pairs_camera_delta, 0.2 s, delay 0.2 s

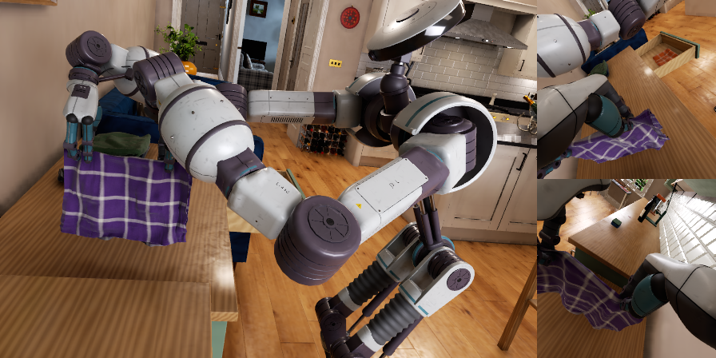R -433 -58 934, -16 93 34, 15 36 -92, 0, tips 20 44 153, 30 61 154, 5 59 153. L -243 -40 974, -14 92 36, 16 38 -91, 0, tips 21 -45 153, 30 -63 155, 5 -59 153. Base. Camera 1436, 15 -92 -35

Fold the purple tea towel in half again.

R: position x=-2 y=+7 z=+9 rotation rx=+0.1 ry=+0.1 rz=-0.2 thumb thumb_x=+5 thumb_y=+37 thumb_z=-17 index index_x=-2 index_y=-25 index_z=-13 middle middle_x=+2 middle_y=-8 middle_z=-5 | L: position x=-2 y=+7 z=+8 rotation rx=-0.2 ry=-0.2 rz=+0.4 thumb thumb_x=+5 thumb_y=-37 thumb_z=-16 index index_x=-1 index_y=+27 index_z=-13 middle middle_x=+2 middle_y=+9 middle_z=-5 | base forward=+0 left=+0 turn_left=+0.0
